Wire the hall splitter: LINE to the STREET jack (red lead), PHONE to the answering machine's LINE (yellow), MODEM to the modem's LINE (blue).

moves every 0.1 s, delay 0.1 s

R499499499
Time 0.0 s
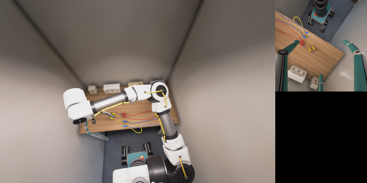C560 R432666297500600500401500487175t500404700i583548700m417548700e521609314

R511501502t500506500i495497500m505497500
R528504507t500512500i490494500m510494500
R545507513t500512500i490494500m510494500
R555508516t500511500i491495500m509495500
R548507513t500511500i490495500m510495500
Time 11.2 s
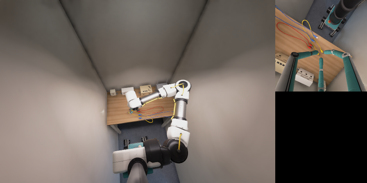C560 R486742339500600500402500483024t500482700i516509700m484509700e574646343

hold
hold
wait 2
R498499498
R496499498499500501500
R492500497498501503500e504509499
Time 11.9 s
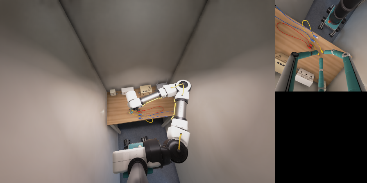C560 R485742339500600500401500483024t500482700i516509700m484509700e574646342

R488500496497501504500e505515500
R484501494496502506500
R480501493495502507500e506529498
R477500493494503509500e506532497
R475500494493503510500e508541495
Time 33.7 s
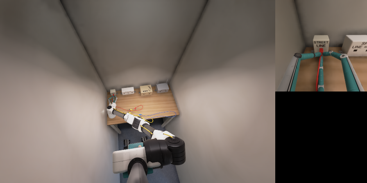C560 R419792405488538592588546493004t500495697i507508699m492504699e500720302

Rt500503499i496495498m506497497
Rt500502500i498496499m505498498
Rt500502500i499497499m503499499
Rt500502500i499498500m502500500
Rt500501500i500499500m501501500
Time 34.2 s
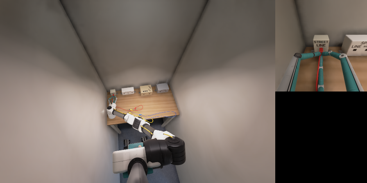C560 R419792403488538592588546493003t500492699i506505699m493503698e500721301

R500499495t500497500i504501500m497503500
R501499492t500492500i508503500m493505500
R502499488t500491500i508504501m491505501
R506498483m492504501
R510496477m494503501e527518495
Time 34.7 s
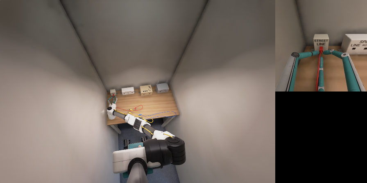C560 R419792401488538592588546493020t500483699i514508699m487508699e502722300

R514488473i501501500e536521496
R514473473e541520498
R512468478503500496500e531514499
R508473485507500490500m501499500
R505484491510499484500m502499500
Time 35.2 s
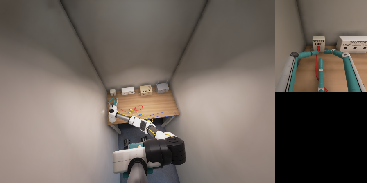C560 R424785392488537592589545493025t500482700i516509700m482510700e515730299

R503491494512498480500
R505494496513497478500
R508495496512495478500
R512496497511493478500e512501507
R515496497510491478500e523502510
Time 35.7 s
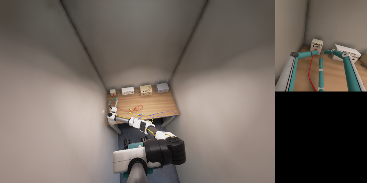C560 R427781390492525597598520503024t500482700i516509700m484509700e515730298

R518497497508489478500e532502513
R520497497507487479500e540502515
R523498497506485480500e548500517
R525498498505484481500e553497520
R527498498504483482500
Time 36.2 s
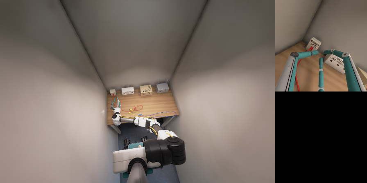C560 R434780390483518597598490519024t500482700i516509700m484509700e527731303

R528498498503481482500
R529499498502480483500
R530498499501479484500
R531498499500479486500
R531498499500478487500e559467525
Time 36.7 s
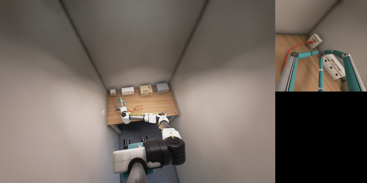C560 R443780389463522590585468543024t500482700i516509700m484509700e550727311

R531499498499477487500
R531498499499477488500
R531499499498477488500
R530498500498477489500
R530498500498476490500
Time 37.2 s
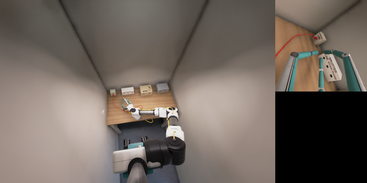C560 R454780387442531575561456565024t500482700i516509700m484509700e571713320

R530498500498476490500
R529498500498475491500
R529497500499475491500
R528498500499475492500e522459511
R527497500499475492500e518464509
